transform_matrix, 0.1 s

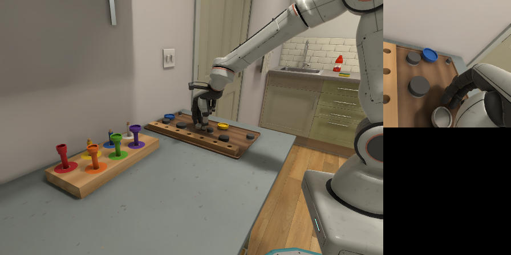R 595 -284 891, 2 -3 -100, 54 -84 3, 52, tips 21 30 176, 34 103 178, 9 104 177, -14 57 93, -30 56 84. Base. Camera 405 593 1248, 24 -89 -39, -96 -27 3
matrix: 0.841 0.541 0.022 0.595 0.541 -0.840 -0.025 -0.284 0.005 0.033 -0.999 0.891; gripper: 0.052; thumb: 0.021 0.030 0.176; index: 0.034 0.103 0.178; middle: 0.009 0.104 0.177; ring: -0.014 0.057 0.093; little: -0.030 0.056 0.084
base: 0.000 0.000 0.000

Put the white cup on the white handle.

matrix: 0.841 0.541 0.022 0.595 0.541 -0.841 -0.025 -0.284 0.005 0.033 -0.999 0.886; middle: 0.009 0.103 0.177; ring: -0.014 0.058 0.093
